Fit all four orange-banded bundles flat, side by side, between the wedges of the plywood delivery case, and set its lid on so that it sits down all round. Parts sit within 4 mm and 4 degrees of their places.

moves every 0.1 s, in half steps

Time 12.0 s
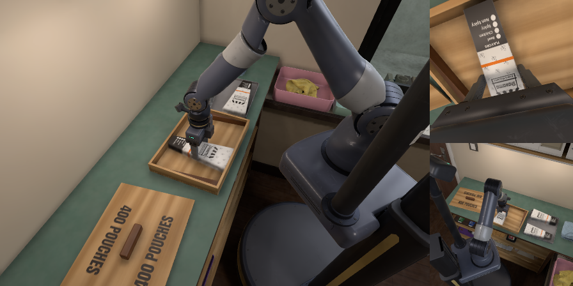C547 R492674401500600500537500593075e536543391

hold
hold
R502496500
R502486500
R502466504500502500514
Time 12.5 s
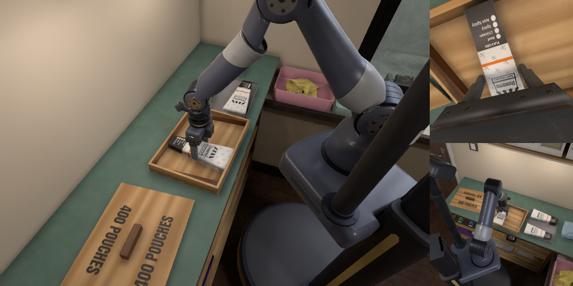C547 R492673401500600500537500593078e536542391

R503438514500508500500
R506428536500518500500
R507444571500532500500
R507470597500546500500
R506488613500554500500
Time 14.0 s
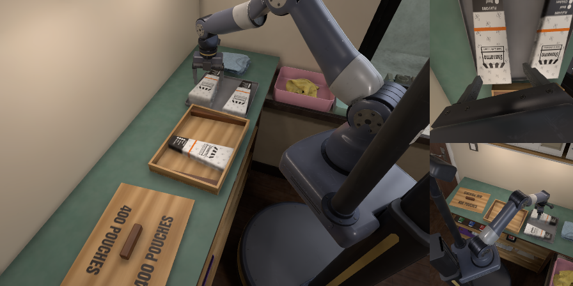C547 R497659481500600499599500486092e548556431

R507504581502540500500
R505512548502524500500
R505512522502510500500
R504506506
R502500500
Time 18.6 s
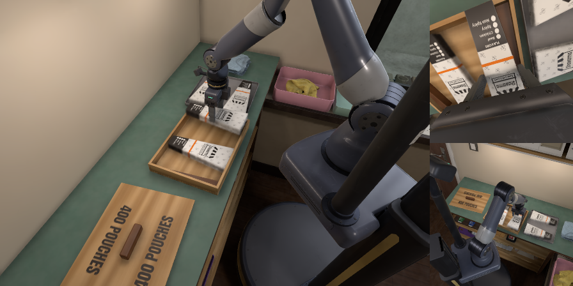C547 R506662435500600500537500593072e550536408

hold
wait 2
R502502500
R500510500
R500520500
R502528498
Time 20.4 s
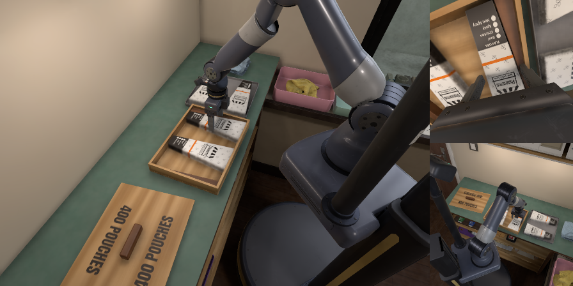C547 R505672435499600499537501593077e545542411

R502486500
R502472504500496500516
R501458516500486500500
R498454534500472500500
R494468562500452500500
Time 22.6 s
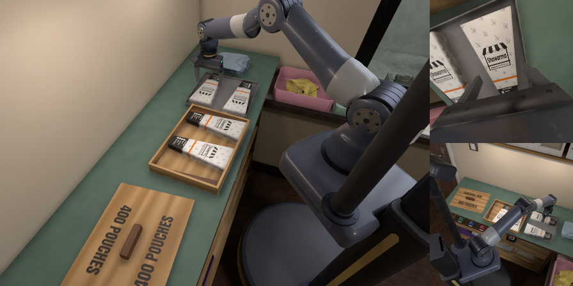C547 R497668494500600499406500534092e547569438

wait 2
R500496498
hold
R502498498
hold
R502500498502500500497
R502504498
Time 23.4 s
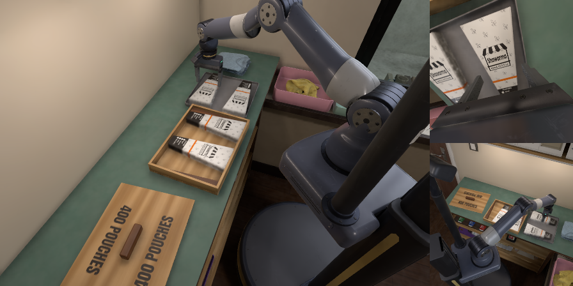C547 R496668493500600500406500534089e547569438

R500508496
R502518496
R502522498
R502520500
R502512500
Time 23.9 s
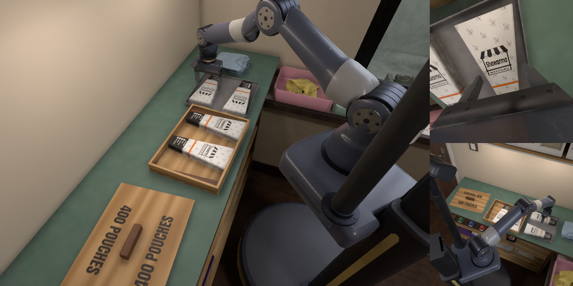C547 R496673493500600500406500534089e546572439

R502506498
hold
hold
R502496500500500500478
hold
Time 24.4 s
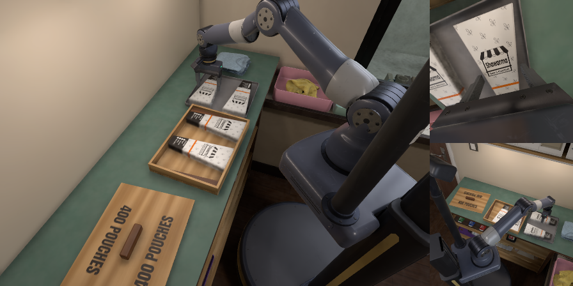C547 R496674493500600500406500534079e546572439

hold
hold
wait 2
R502486500
R502470498
R502444494500502502500
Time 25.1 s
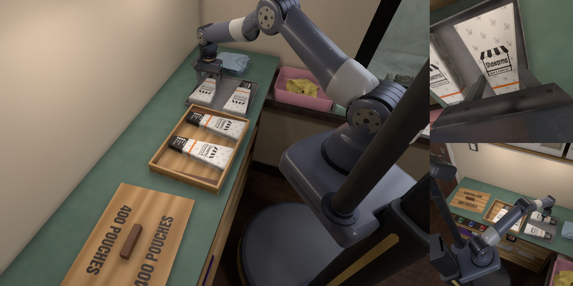C547 R496671493500600500406500534073e546570438

R503426484500508502500
R503438460500524500500
R501462430498542498500
R500484406498558500500
R502492388500570500500
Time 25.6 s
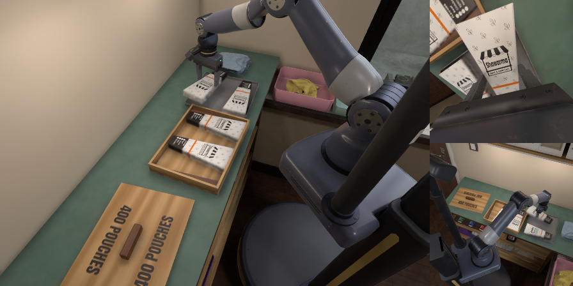C547 R496659482500600500417500555073e548554429

R502496382500574500500
R502496380500574500500
R502498382498574500500
R502498380498576500500
R502498380498576500500
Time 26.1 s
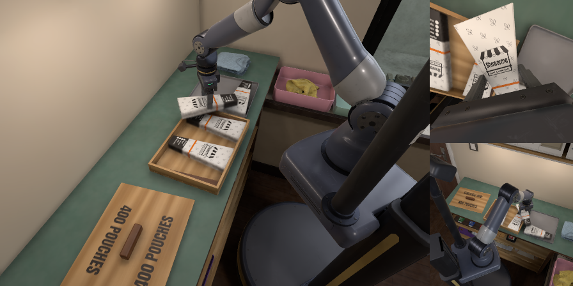C547 R496659446500600500479500598073e547541413

R502498380498574500500
R501500392498568500500
R502504410500556500500
R502512444500536500500
R502516470498518500500
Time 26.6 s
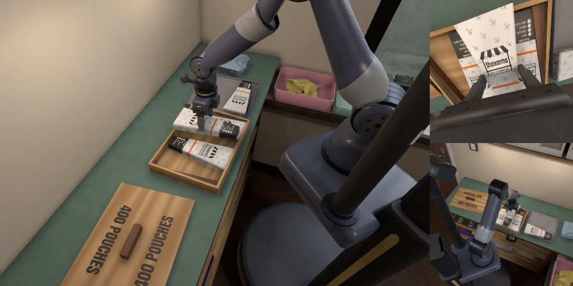C547 R496660420500600500534500594073e546536400

R503512490498506500500
hold
hold
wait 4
R502498502
hold
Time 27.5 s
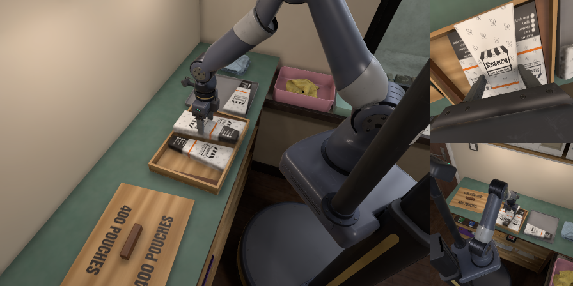C547 R496662419500600499537501593073e545537400

hold
hold
R502502500
R500508500
R500518500
R502526498500500502500
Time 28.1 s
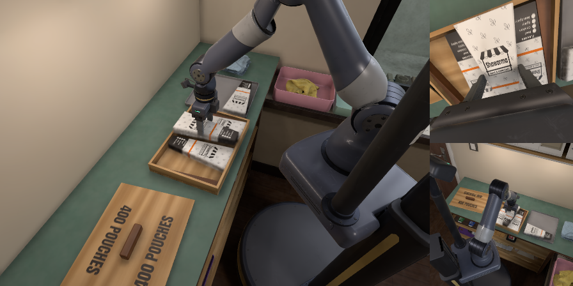C547 R496665419500600499537501593073e543538400

R502528498
R502526500
R502520500
R502512500
hold
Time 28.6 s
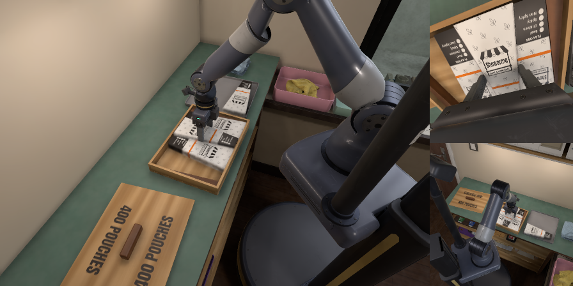C547 R496671419499600499537501593073e540542402

hold
hold
R502498498500500500510
R502498500500500500506
R502498500
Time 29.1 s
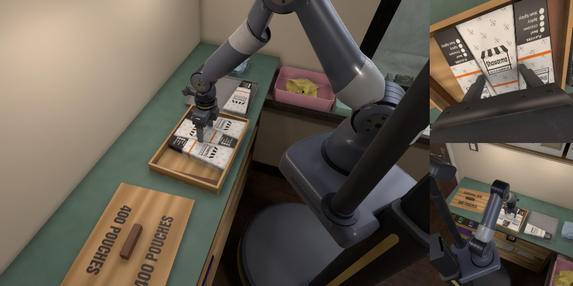C547 R496672419500600499537501593079e540542402

hold
R502492500
R504478500
R511466511500490500513
R522458532500476500500
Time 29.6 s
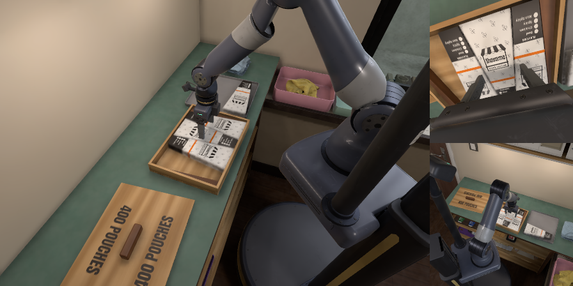C547 R497666421500600499531501595086e543540402

R536464557500458500500
R551480582500438500500
R562494596500426500500
R563500601500422500500
R565500603502420500500
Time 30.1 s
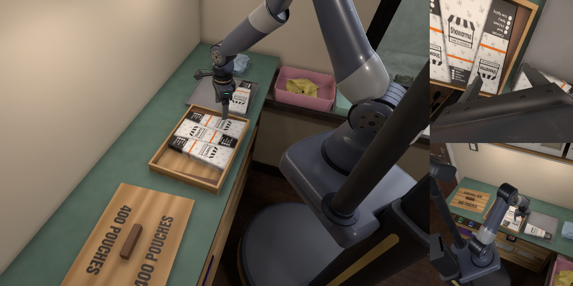C547 R512663445500600499470501595092e552537413

R565500603502418500500
R563498603500420500500
R565498603500420500500
R561504598502424500500
R554512586502432500500
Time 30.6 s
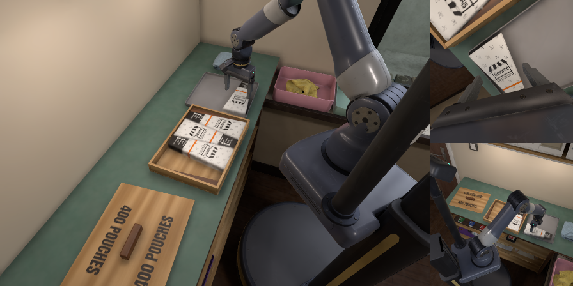C547 R527663470500600499417500556092e562540427

R542518565502448500500
R524522536502470500500
R509518515502486500500
hold
hold
hold
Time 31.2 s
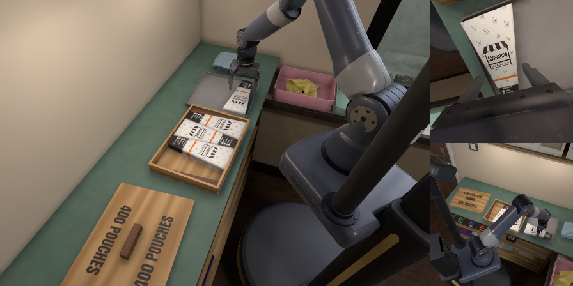C547 R533668480500600500405500532092e564545434

hold
hold
R500504496
R496510494
R496518494
R498522496
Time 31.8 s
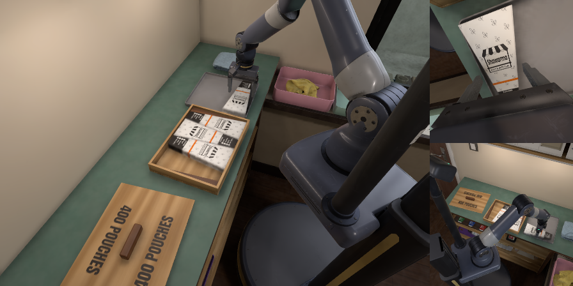C547 R532671479500600500405500532092e563546434

R500520498
R500512498
R500506498
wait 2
R502498500500500500475
hold
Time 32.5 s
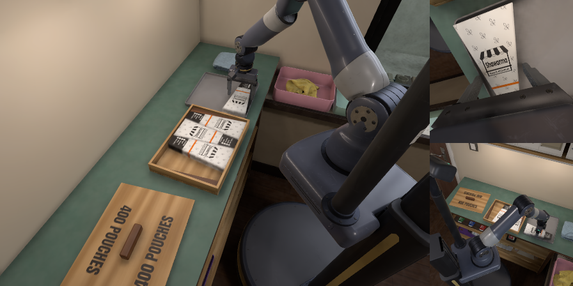C547 R532674479500600500405500532092e562548436

hold
hold
R502498498
hold
hold
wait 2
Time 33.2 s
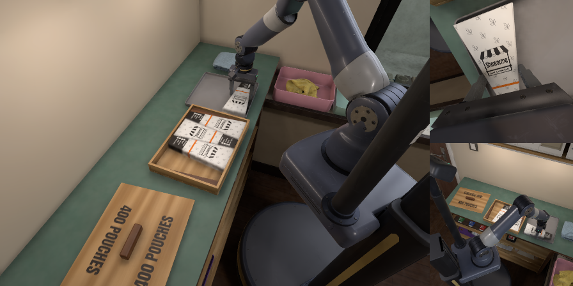C547 R532674479500600500405500532073e562548436

hold
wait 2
R502486498
R502468498
R498442494500502502500
R495424484500508502500
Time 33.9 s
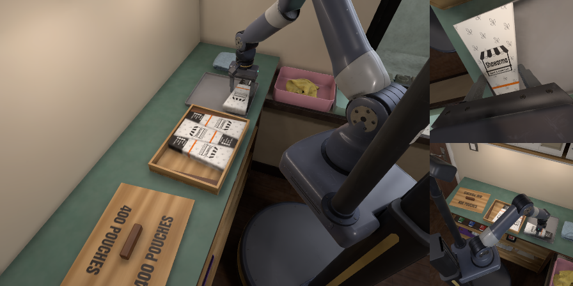C547 R531667478500600500405500532073e564544433

R481438459500520500500
R465466429500534498500
R452488409500544500500
R445494394500552500500
R445498390498554500500
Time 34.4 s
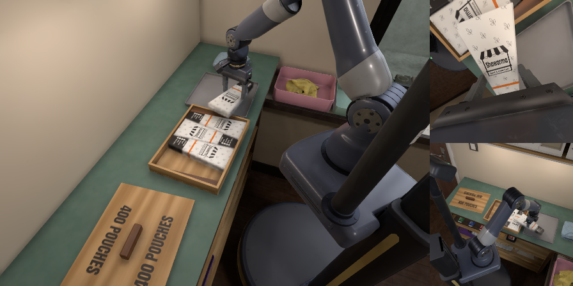C547 R521659459500600501422500562073e560535419

R445498390498554500500
R443498390500556502500
R445496390500556502500
R443496388498554500500
R443498390498554500500
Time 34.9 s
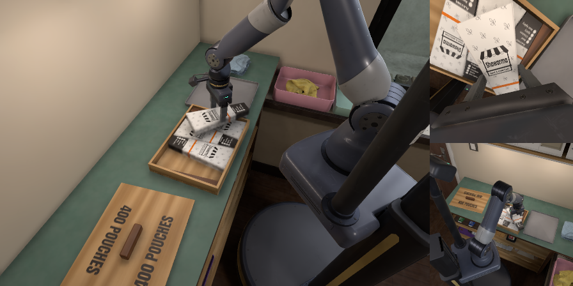C547 R507659431500600500459500591073e551533404

R445498392500554500500
R445498392500554502500
R443498390498556502500
R445498392498554500500
R449500400500550500500
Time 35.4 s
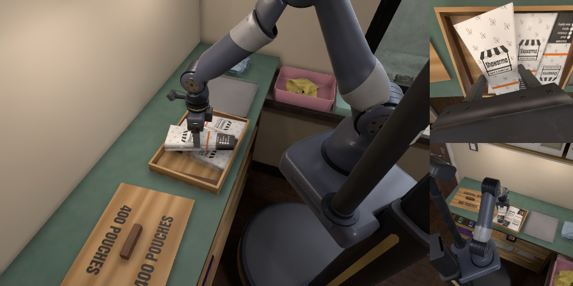C547 R490659398501600500514500599073e543535388

R456504415500544502500
R472512444498528502500
R488516473498514502500
R497512492
R500502498500502500500
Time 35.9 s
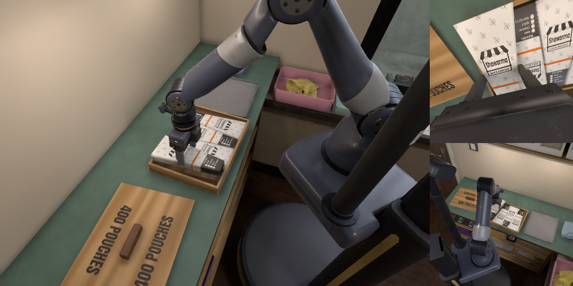C547 R483662385500600499537501593073e538539381

hold
hold
hold
R502504502
R504510502
R504518500
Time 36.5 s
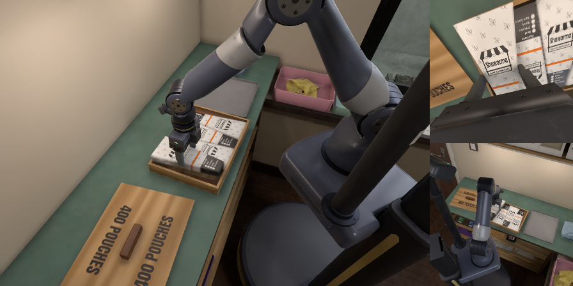C547 R483663385500600499537501593073e537540381

R502524500500500502500
R502528500
R502528500
R502520500
R500510500
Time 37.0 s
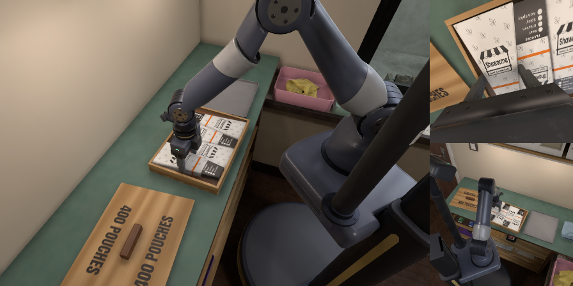C547 R483671385500600499537501593073e534544382

R502504500
hold
hold
hold
R502498500500500500510
R502498500500500500504
